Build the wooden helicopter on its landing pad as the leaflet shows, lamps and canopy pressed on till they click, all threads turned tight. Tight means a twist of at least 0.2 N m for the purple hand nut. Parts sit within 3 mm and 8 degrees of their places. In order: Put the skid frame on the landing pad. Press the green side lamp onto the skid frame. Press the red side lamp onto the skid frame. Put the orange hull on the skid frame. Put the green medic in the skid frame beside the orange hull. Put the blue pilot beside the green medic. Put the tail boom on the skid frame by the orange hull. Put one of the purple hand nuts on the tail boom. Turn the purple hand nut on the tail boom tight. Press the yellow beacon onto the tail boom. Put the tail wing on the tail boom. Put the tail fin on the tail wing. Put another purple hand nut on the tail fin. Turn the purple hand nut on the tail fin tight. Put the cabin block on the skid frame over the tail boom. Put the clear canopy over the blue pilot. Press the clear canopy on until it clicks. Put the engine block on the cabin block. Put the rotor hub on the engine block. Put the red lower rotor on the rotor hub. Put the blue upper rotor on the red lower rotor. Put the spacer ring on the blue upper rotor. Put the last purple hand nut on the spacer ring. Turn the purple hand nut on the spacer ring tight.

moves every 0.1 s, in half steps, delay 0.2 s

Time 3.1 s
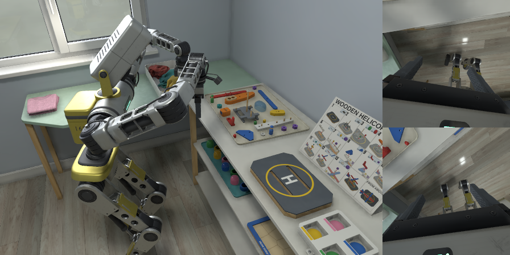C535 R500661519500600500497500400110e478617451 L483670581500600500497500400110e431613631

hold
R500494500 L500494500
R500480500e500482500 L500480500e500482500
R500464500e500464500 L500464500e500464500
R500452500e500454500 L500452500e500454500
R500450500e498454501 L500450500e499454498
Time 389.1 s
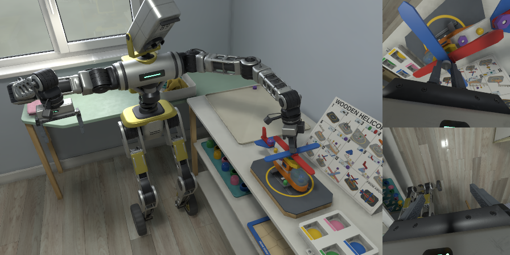C535 R381647458500600500409500459110e331623500 L592684474519598491543500590023e558627547

hold
L500504500
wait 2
L500502500
L500500500501500502512
hold
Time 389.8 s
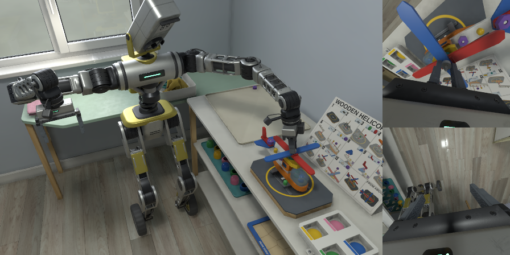C535 R381647458500600500409500459110e331623500 L592684474519598491543500590023e558628547

hold
hold
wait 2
L500486500
L501470502
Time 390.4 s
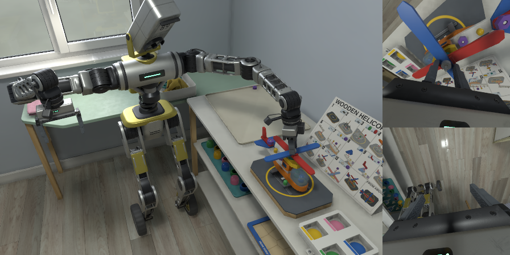C535 R381647458500600500409500459110e331623500 L592684474518598492543500590035e558628547

L504456513500494500500
L511456532500486500511
L523470560501472502500
L529490582502460504500
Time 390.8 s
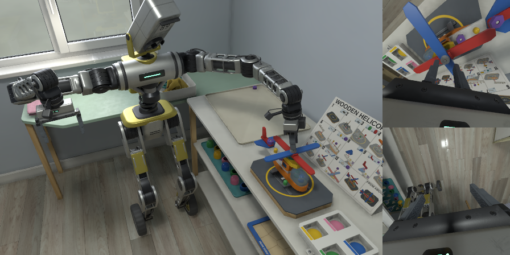C535 R381647458500600500409500459110e331623500 L592678476518598492540500591036e558626548

L532502587500454504500
L530506583500456504500e523496564
L524510571502462504500
L518512554502470504500
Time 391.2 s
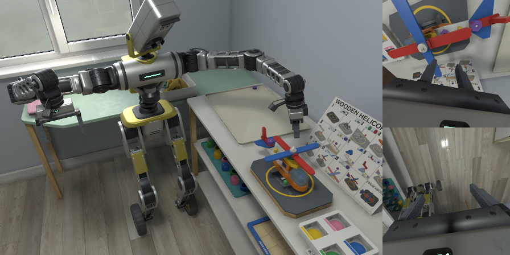C535 R381647458500600500409500459110e331623500 L598676493518598497513501599046e564624560

L511512537501480502500
L510510524501488502500
L504506513501494502500
L502502504
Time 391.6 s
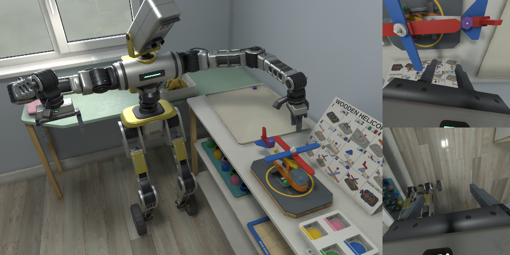C535 R381647458500600500409500459110e331623500 L602678503516599501493500600046e567624569

hold
hold
B500500501
B500500507
B500500520
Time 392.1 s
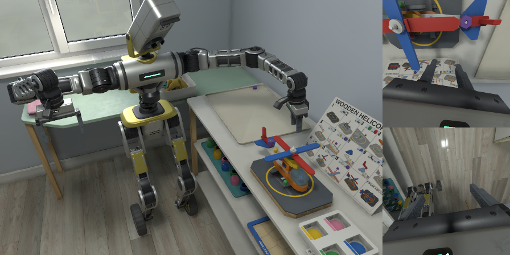C535 R381647458500600500409500459110e331623500 L602678504515599502491500600046e567625570

L501500502 B500500535
L502500504 B500500548
R504500498 L502500504 B500500559
B500500567
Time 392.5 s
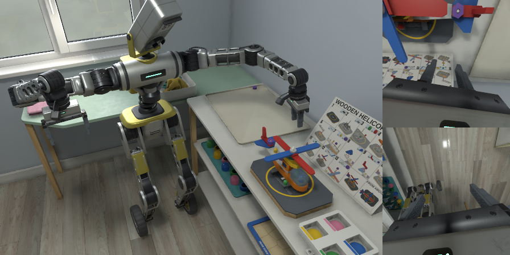C535 R390647454500600500412500453110e335623494 L607678516515599503484500599046e567625577

L501500502 B500500573
L501500502 B500500575
B500500575
L500500500499498498500 B500500570
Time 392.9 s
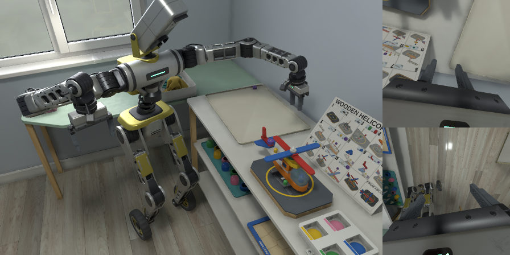C535 R415647447500600500423500436110e353622476 L615678552514599506465500593046e564625602

B500500563
L499500498500500500500 B500500554
R498500501 B500500543
L501500497 B500500529
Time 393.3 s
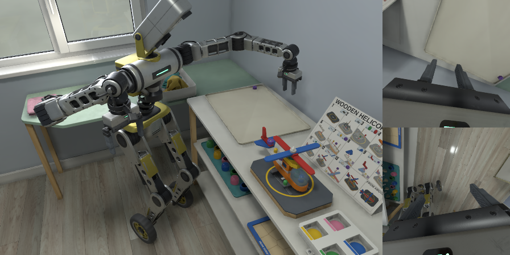C535 R441647445500600500438500422110e375622460 L616678588513599508446500584046e556625628

L501500497 B500500514
R497500499 L500500496
hold
hold
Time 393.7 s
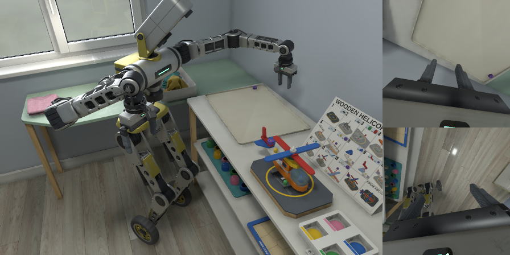C535 R451647446500600500444500417110e386623455 L615678600512599509440500580046e550625638

hold
L495506518500492500500
L491514540498480501500
L485524568497466504500
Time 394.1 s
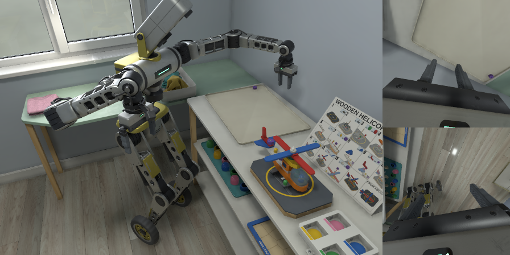C535 R450647446500600500443500418110e386623455 L615678600512599509440500580046e550625638

L481530588497456504500
L478534600497450504500
L478536605496448502500
L476538605495448503500
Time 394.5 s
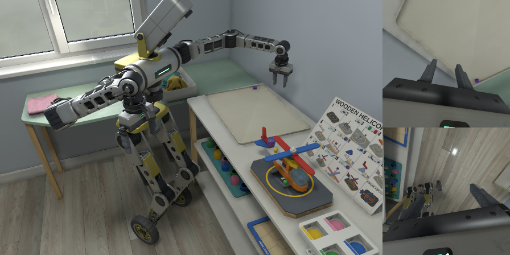C535 R450647446500600500443500418110e386623455 L611684615508599510421500561046e547627646

L476536605495448503500
L476536605496446502500
L476536605496446500500
L476538605496446500500
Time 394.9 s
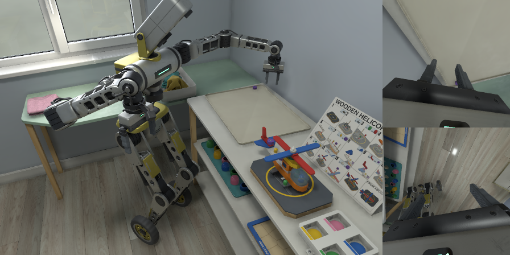C535 R450647446500600500443500418110e386623455 L606691638503600509404500526046e539631659

L478538605496448500500
L478536605496448500500
L478536605496448500500
L479536602495448498500
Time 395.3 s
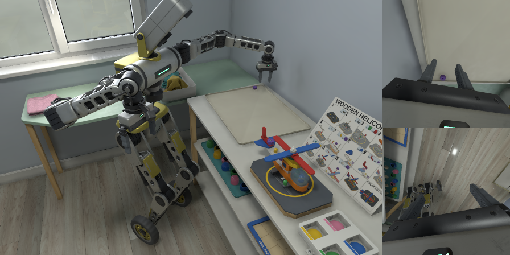C535 R450647446500600500443500418110e386623455 L602700660500600505401500487046e532633667

L480536599495448498500
L482532589496454497500
L485526574499464498500
L490518552499474498500
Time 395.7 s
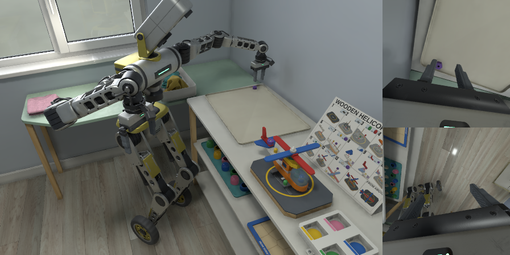C535 R450647446500600500443500418110e386623455 L597707682499600501413500450046e529634670

L494512532499484498500
L496506515500492500500
hold
hold
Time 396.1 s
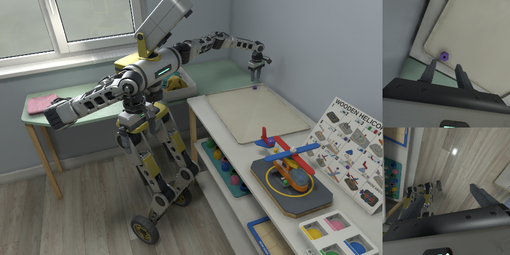C535 R450647446500600500443500418110e386623455 L595711692500600500423500436046e529635669

hold
hold
L503502501500494500485
L504508503500488500500
L504514503500480500500
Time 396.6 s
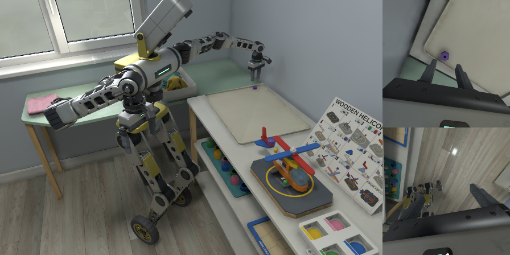C535 R450647446500600500443500418110e386623455 L595711692500600500423500436046e530636669

L504520503500474500500
L501534502500480500500
L501548502500488500500
L500550500
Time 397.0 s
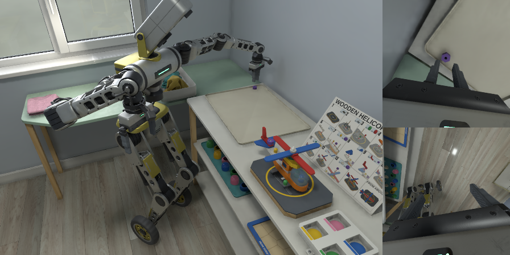C535 R450647446500600500443500418110e386623455 L596713693500600500433500426031e532637667

L500544500
L500534500
L500526500
L500514500
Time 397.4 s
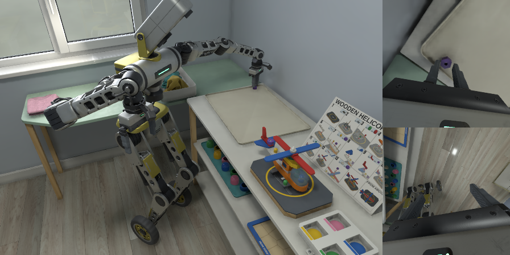C535 R450647446500600500443500418110e386623455 L596723693500600500437500423031e535643662

hold
L500500500
L500500500500500500469
hold
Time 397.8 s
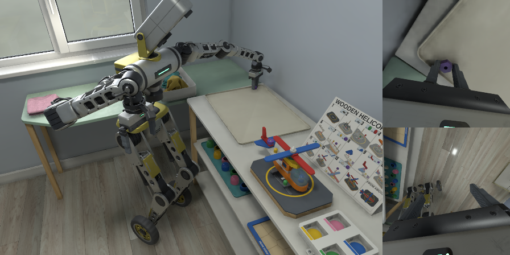C535 R450647446500600500443500418110e386623455 L596727693500600500437500423031e537646660

hold
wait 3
L505490487500490500500
L508478471500478500500
L513464449500462500500
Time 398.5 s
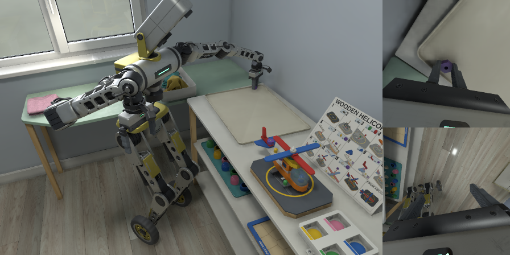C535 R450647446500600500443500418110e386623455 L596727693500600500437500423025e537646660

L516454434500450500500
L519446421500442500500
L522442418498438501500
L521442416498436501500
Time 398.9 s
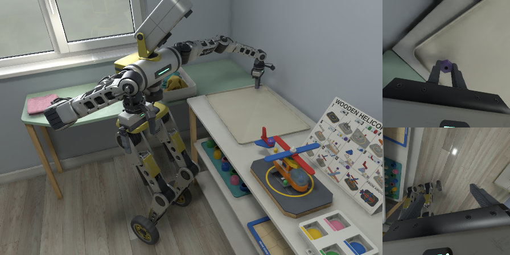C535 R450647446500600500443500418110e386623455 L598720683500600500458500409025e534638665

L521442416500436500500
L521442416500436500500
L520442414500436500500
Re500502500 L520444414500436500500e521482479
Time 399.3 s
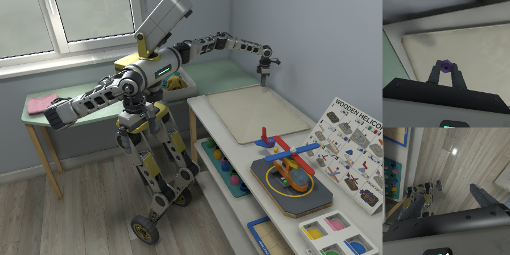C535 R450647446500600500443500418110e386623455 L603708665500600500502500400025e533635666

L523444415500436500500
L523442415499436498500
L521444416500436500500
L520444419498436501500
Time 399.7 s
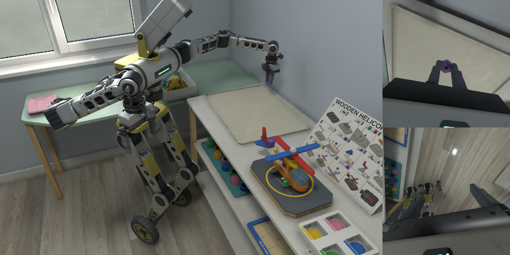C535 R450647446500600500443500418110e386623455 L607695647500600500547500412025e537632661

L519446421498440501500
L517454431500448500500
L515462444500458500500
L509474460500470500500
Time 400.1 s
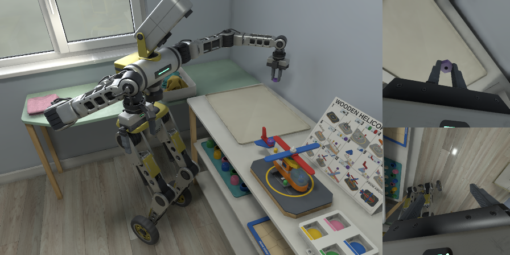C535 R450647446500600500443500418110e386623455 L612683630500600500581500441025e543628653

L505482475499480498500
L504492489499490498500
hold
L500500500
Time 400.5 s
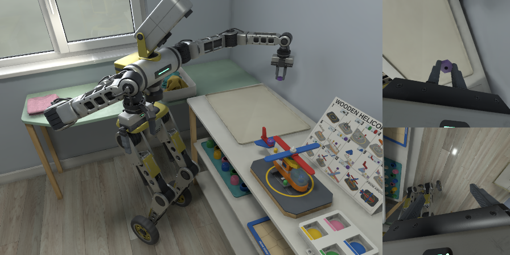C535 R450647446500600500443500418110e386623455 L614677621500600500593500462025e547626647

hold
B500500499
B500500493
B500500483
B500500470
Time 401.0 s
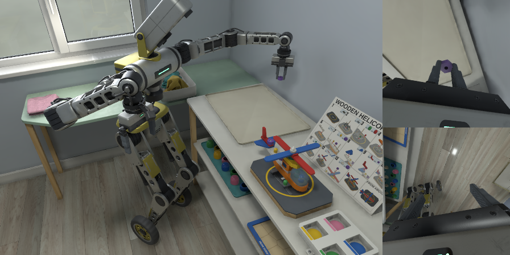C535 R450647446500600500443500418110e386623455 L614677620501600500593499463025e547626646

R497500499 L500500496 B500500458
B500500447
L501500497 B500500438
B500500430
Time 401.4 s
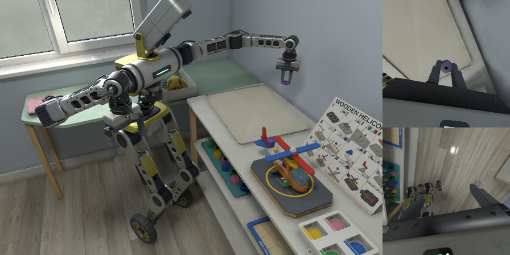C535 R437647445500600500435500424110e376623459 L618677602501600499589499454025e552626637

R498500501 L499500498 B500500425
L499500498 B500500422
B500500422
B500500423
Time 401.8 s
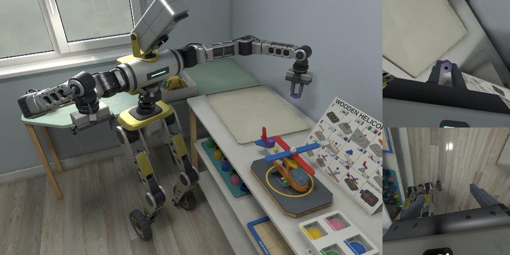C535 R410647448500600500421500439110e354623474 L619677563500600499577499437025e563626613

R500500500 B500500426
B500500432
B500500439
L501500502 B500500449
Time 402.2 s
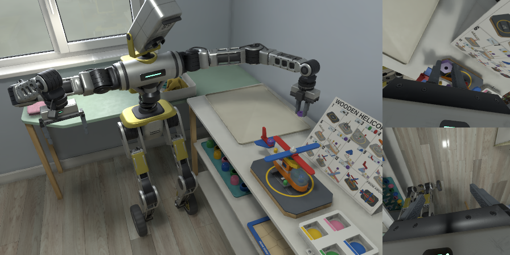C535 R382647458500600500409500458110e334623496 L612677523500600499561499421025e568626584

R502500499 B500500459
B500500471
R502500499 L501500502 B500500484
R502500499 L502500504
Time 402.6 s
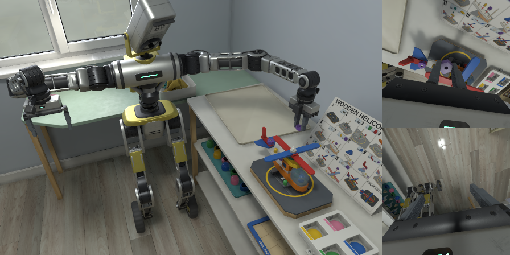C535 R366647467500600500404500472110e323623514 L603677499500600499549499413025e568626563

hold
hold
hold
L494498487500490500500
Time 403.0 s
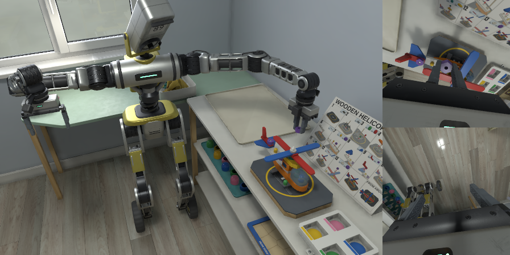C535 R365647468500600500404500473110e321623517 L602677497500600499548499412025e568626560

L488496475500478500500
L478492455500464500500
L471490441500452500500
L466490432502444499500
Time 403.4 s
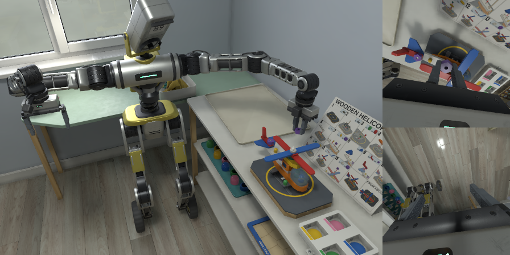C535 R365647468500600500404500473110e321623517 L601676493500600499557499418025e567626558

L466490432500444500500
L470494439500454500500
L477500453500464500500
L487512473500480500500
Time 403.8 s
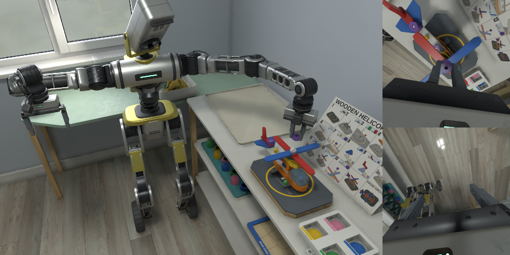C535 R365647468500600500404500473110e321623517 L594674479500600500584500446025e562625545

L496520488
hold
L500504500
hold
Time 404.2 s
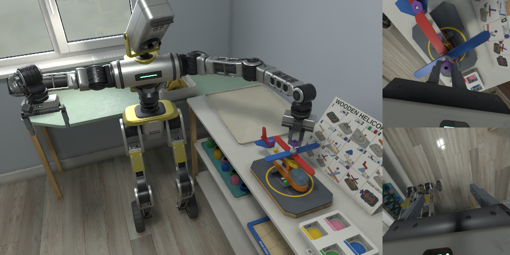C535 R365647468500600500404500473110e321623517 L591677474500600500590500457025e558626538

L501500502
hold
hold
hold
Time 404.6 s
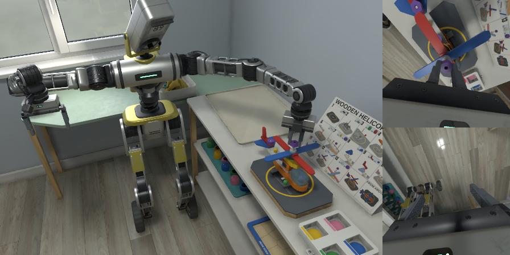C535 R365647468500600500404500473110e321623517 L591677474500600500590500457025e559626538

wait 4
L500502500
hold
L501506502
L501510502
L500512500
L499512498
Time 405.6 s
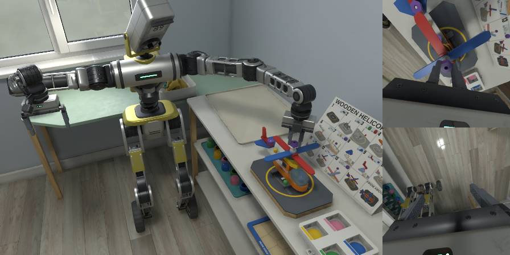C535 R365647468500600500404500473110e321623517 L591677474500600500590500457025e559626539

L499512498
L500508500
L500504500
L500504500
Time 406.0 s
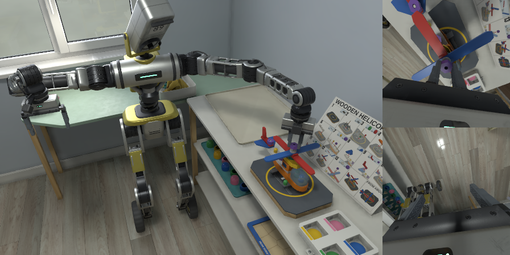C535 R365647468500600500404500473110e321623517 L591680474500600500590500457025e559628539

hold
L500502500
hold
hold
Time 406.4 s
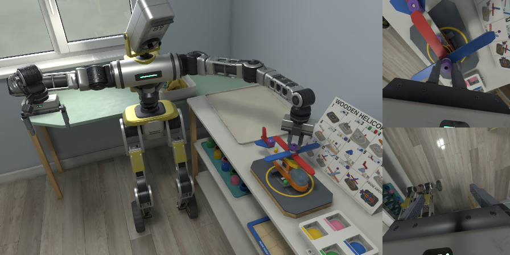C535 R365647468500600500404500473110e321623517 L591681474500600500590500457025e559628539

L500500500500544500500e500496500
L500500500500588500500
L500500500500606500500
L500500500500608500500
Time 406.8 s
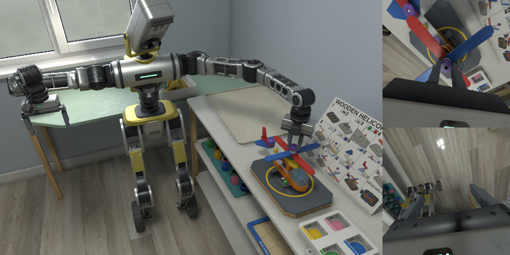C535 R365647468500600500404500473110e321623517 L591681474500600500579500439025e559628539

L500500500500608500500e500498496
L500500500500608500500
L500500500500608500500
L500500500500608500500
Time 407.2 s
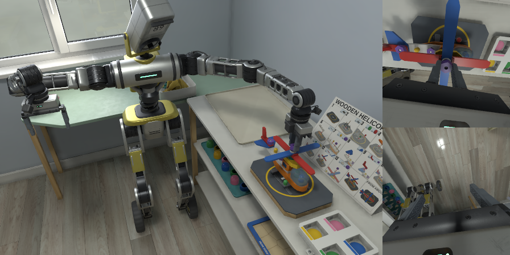C535 R365647468500600500404500473110e321623517 L591681474500600500513500401025e559628539

L500500500502610499500e497498499
L500500500500610500500
L500500500500608500500
L500500500500608500500
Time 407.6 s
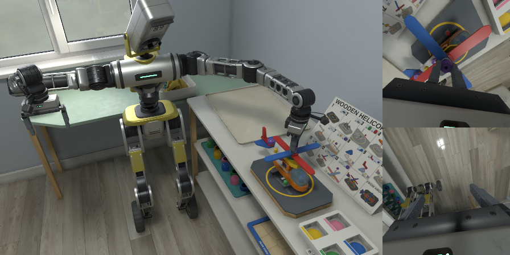C535 R365647468500600500404500473110e321623517 L591681474500600500438500422025e559628539

L500500500500610500500e499494498
L500500500500610500500
L500500500500608500500
L500500500500608500500
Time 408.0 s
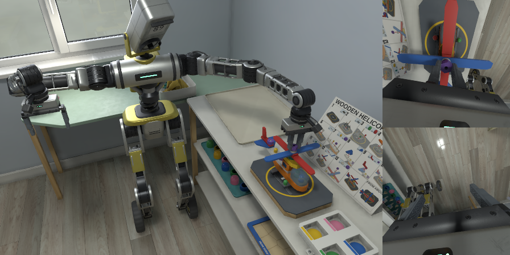C535 R365647468500600500404500473110e321623517 L591681474500600500401500490025e559628538

L500500500500608500500
L500500500500608500500
L500500500500608500500
L500500500500610500500e500496500
